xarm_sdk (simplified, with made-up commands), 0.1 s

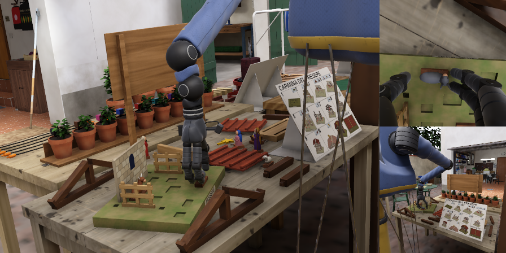R 460 244 69, -1 1 -100, -58 81 2, 79, tips 0 -77 176, 15 25 178, -15 24 178. Base. Camera -525 957 554, 79 -56 -26, -60 -80 -9
arm.set_servo_cartesian([459.7, 243.8, 69.5, 179.0, -0.3, -144.2])
arm.set_gripper_position(442)
arm.move_thumb(0.0, -77.2, 176.4)
arm.move_index(15.2, 24.5, 178.5)
arm.move_middle(-15.2, 24.4, 177.9)
base.move(0.0, 0.0, 0.0)

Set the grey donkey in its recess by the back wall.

arm.set_servo_cartesian([458.4, 244.0, 65.2, 179.0, -0.1, -144.2])
arm.set_gripper_position(441)
arm.move_thumb(0.0, -77.3, 176.4)
arm.move_index(15.2, 24.0, 178.4)
arm.move_middle(-15.2, 23.7, 177.8)
base.move(0.0, 0.1, 0.0)
